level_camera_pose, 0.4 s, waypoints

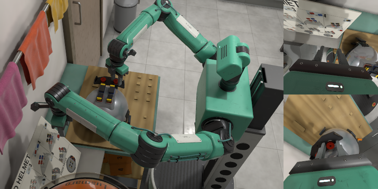R -20 1096 1027, 0 100 0, 74 0 -67, 36. L -215 1038 689, 0 100 0, 11 0 99, 45. Base. Camera 1350, 7 75 65, 100 -10 0
R495774507500600500574500433036 L446759422500600500511500599045 B500500500

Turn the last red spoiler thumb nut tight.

R495774507501600500599499515036
